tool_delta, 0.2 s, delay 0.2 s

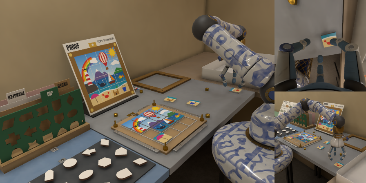R 466 447 1152, 0 100 -1, 100 0 8, 62, tips 0 -39 146, 34 19 147, -33 19 147. Base. Camera 1321, -2 37 93, 100 6 0

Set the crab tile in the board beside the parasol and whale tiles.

R518525515500501499499t500501500i499499500m500500500 B500500500
